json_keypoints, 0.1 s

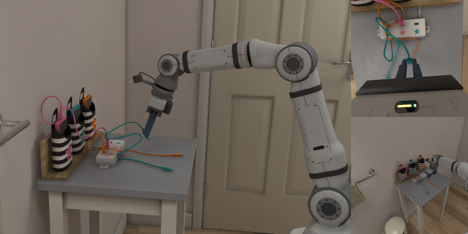R 633 -15 939, 31 9 -95, 28 -96 1, 15. Base. Camera 48 1290 1409, 34 -90 -28, -93 -36 3
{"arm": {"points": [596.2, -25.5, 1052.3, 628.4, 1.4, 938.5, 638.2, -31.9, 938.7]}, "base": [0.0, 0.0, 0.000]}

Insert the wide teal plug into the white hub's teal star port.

{"arm": {"points": [611.2, -33.8, 1047.8, 663.2, -8.9, 942.1, 668.8, -28.1, 942.2]}, "base": [0.2, 0.0, 0.000]}
